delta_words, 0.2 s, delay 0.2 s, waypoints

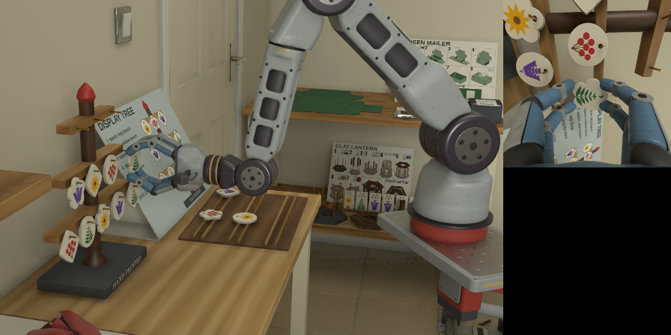R -225 409 1317, -97 -1 23, 1 -100 -1, 35, tips 19 -25 146, 18 26 146, -18 26 146, -18 -25 146. Base. Camera 614, 1 30 95, 100 -2 0

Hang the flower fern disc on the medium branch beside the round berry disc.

R left 18 away 4 tipaway 0 close 14t500508497i500488497m500487497r500513497 B500500500
